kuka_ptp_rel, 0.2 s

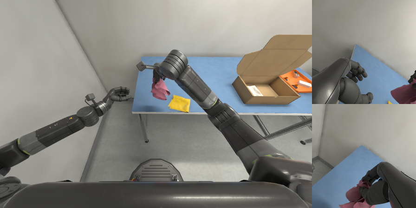R joints 56 13 -46 109 23 -98 52, 507 2 1012, 13 16 -98, 98 11 14, 0, tips 16 44 122, 20 58 126, 4 55 125, -12 49 122, -28 52 110. L joints 26 63 -52 117 -23 -15 164, 479 158 941, 34 -91 -25, -94 -35 0, 38, tips 15 -20 124, 21 -73 125, 4 -73 125, -12 -74 122, -28 -76 109. Torso joints 300. Base. Head 0 52. Camera 84 2 1382, 59 0 -81, 0 -100 0

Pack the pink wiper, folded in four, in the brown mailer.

R: PTP_REL {A1 -0.04, A2 0.77, A3 0.85, A4 -0.03, A5 2.21, A6 1.72, A7 -2.32}
L: PTP_REL {A1 -0.38, A2 -0.88, A3 1.03, A4 -0.05, A5 2.10, A6 0.36, A7 -2.93}
L: GRIP(41.2)
SET_torso({t1 -1.3})
